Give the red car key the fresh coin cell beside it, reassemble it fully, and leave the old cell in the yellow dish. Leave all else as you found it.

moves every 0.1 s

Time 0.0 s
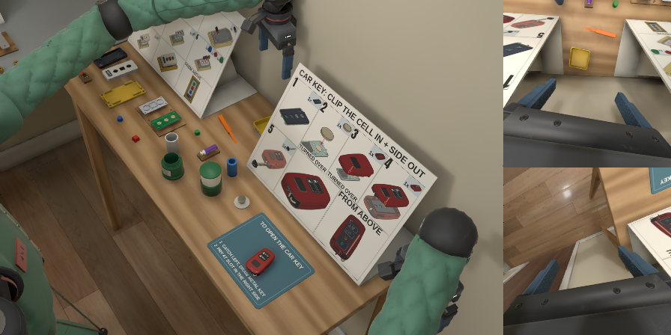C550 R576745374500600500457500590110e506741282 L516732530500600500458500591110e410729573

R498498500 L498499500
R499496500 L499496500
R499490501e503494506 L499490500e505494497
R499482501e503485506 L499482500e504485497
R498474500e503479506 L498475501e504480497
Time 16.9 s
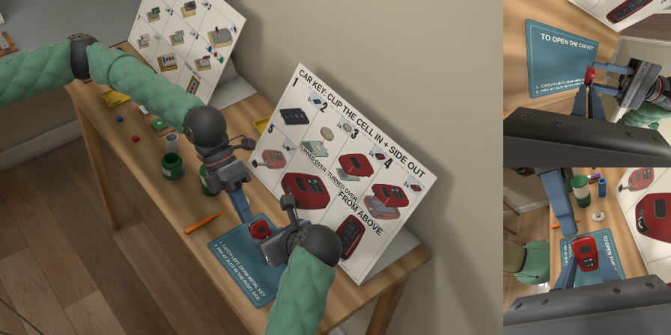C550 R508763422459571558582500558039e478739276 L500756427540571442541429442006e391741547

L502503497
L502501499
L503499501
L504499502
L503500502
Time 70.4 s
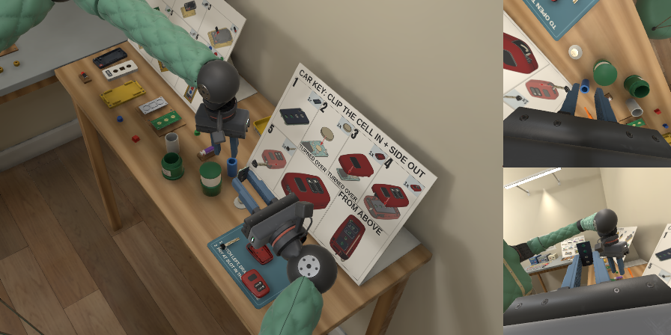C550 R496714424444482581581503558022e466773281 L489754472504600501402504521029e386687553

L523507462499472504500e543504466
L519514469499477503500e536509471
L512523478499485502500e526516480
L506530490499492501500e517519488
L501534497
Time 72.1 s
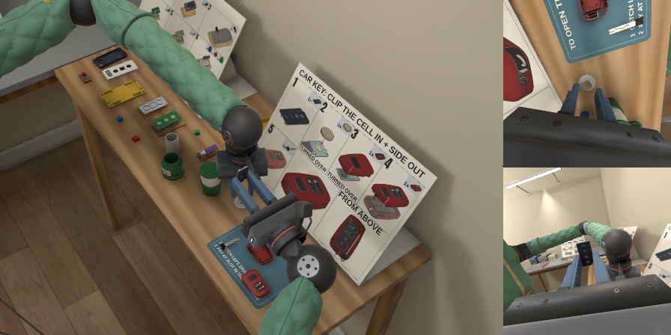C550 R496714423444482581582503558022e466773281 L497773459500600500400500491029e402695541

L498511499
L499509500
L499508500
L499504500
hold
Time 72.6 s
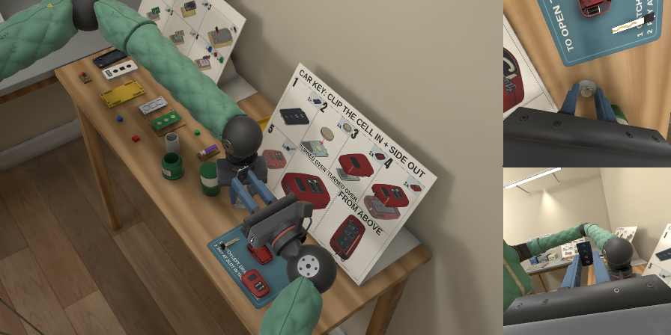C550 R496714424444482581582503558022e466773281 L496779459500600500400500491029e403698541

hold
L498499501500500500492
hold
L499498500500500500492
L499498500500500500492
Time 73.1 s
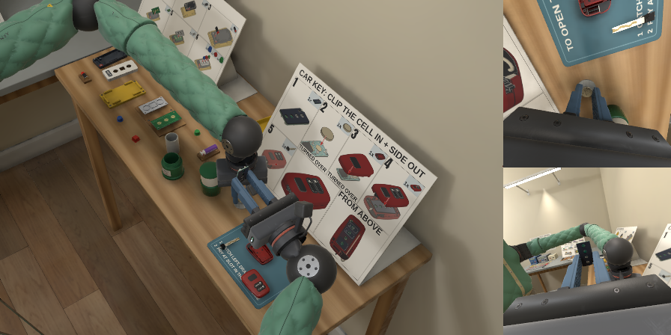C550 R496714424444482581582503558022e466773281 L496779459500600500400500491019e403698541

hold
hold
L499498500500500500492
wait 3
L499483500e502493497
L498465500499500499500
L497447497494498497500
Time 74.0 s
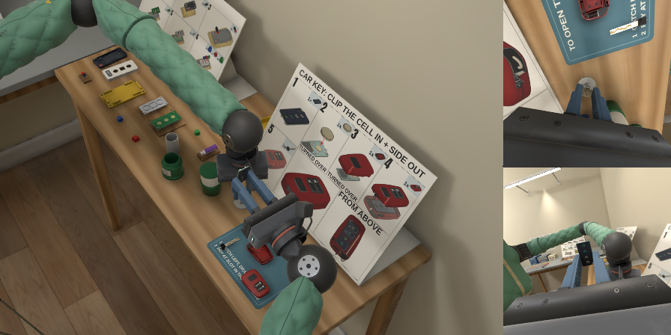C550 R496714424444482581582503558022e466773281 L497772459500600500400500491018e402694541

L495439492488496496500e485489512
L494440487479493493500
L492444481471490490500
L491452480467489489500
L492453480466489489500e470531526
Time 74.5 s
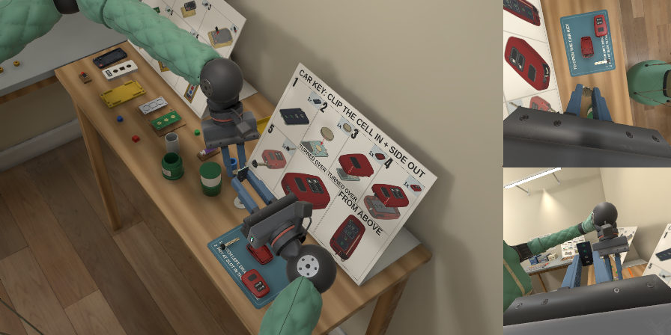C550 R496714424444482581582503558022e466773281 L494744451516592464403507476018e388695553

L492453479465488488500
L491452480466488488500
L491452481466488488500
L492451482466489488500e476537514
Re503503507 L493454482467489488500e483533509
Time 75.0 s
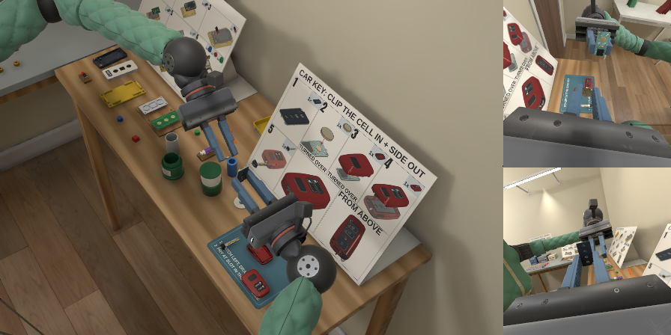C550 R496714423444482581582503558022e466773280 L490722442541557428411506454018e373710564

L495458481470490489500e489528505
L500471481478493492500
L505481480485496495500
L509494479492498497500
L512500480
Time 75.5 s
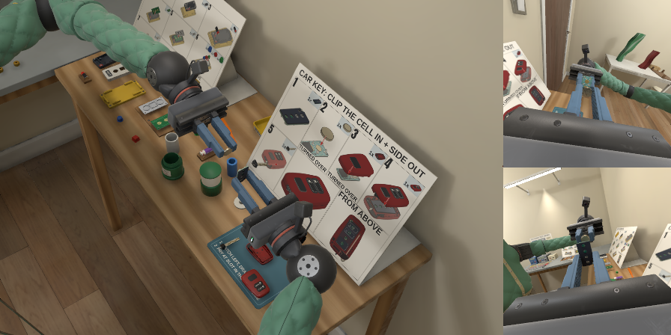C550 R496714424444482581582503558022e466773281 L491706431556518419418497442018e373716564

L512502481
L509501483500499500500
L505500489
hold
hold
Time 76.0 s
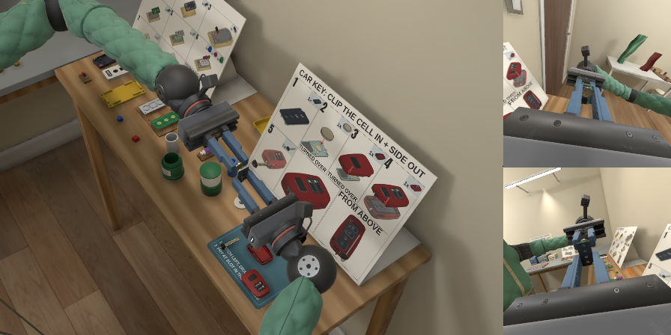C550 R496714423444482581582503558022e466773281 L496707425557518420419496442018e379713560

L498499501
hold
hold
hold
L498499499
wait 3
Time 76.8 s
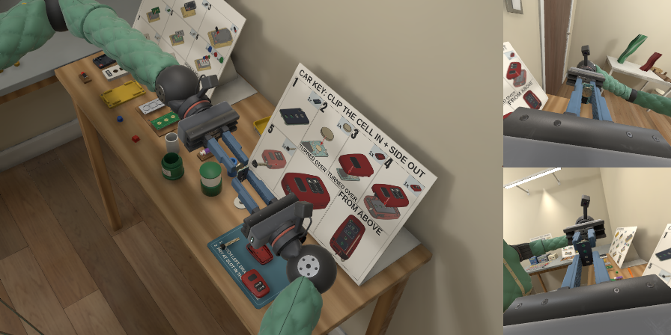C550 R496714423444482581582503558022e466773281 L496708425557518420419496442018e379713560

L500499498
L501500496
L502500494
L501500495e507504495
Re502501505 L500499496e506500496
